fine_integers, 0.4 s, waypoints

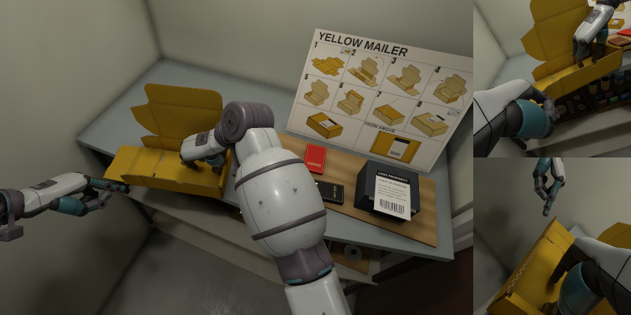R 708 -24 884, 17 2 -98, 3 100 2, 23, tips 19 28 153, 22 88 155, 9 55 93. L 534 204 897, -2 -24 -97, -99 14 -1, 0, tips 44 -95 118, 40 -131 153, 7 -50 80. Base. Camera 337 -177 1463, 58 9 -81, 14 -99 -1
70778,-2367,88386,401,29655,272,2272,1912,2841,15297,2242,8815,15491,866,5492,9340,53424,20376,89674,19390,-22286,2557,0,4393,-9526,11781,3956,-13124,15303,720,-4988,8028,0,0,0

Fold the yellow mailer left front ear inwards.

70881,-2442,87579,386,29605,479,2469,2547,2621,15407,2185,8780,15489,863,5485,9323,53679,20362,89756,19390,-22287,2560,0,4474,-9631,11656,4021,-13610,14983,719,-4989,8018,-14,15,4
